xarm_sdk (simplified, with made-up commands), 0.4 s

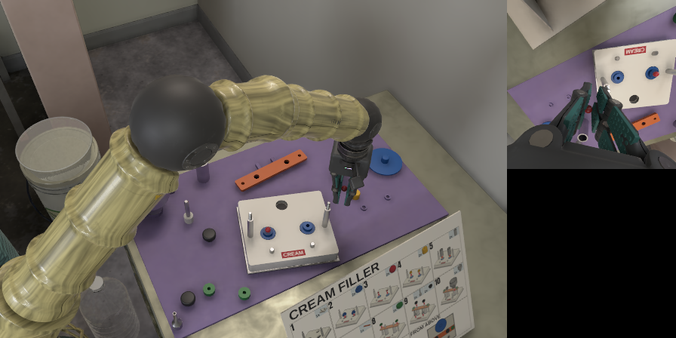R 736 -493 168, 1 0 -100, -36 93 0, 12. Base. Camera 27 -761 1132, 51 38 -77, 59 -81 0
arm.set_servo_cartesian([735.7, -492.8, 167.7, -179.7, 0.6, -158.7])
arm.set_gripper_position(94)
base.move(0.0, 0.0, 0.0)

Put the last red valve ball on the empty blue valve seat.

arm.set_servo_cartesian([670.1, -450.3, 159.9, -179.8, 0.0, -172.4])
arm.set_gripper_position(72)
base.move(0.1, 0.0, 0.0)
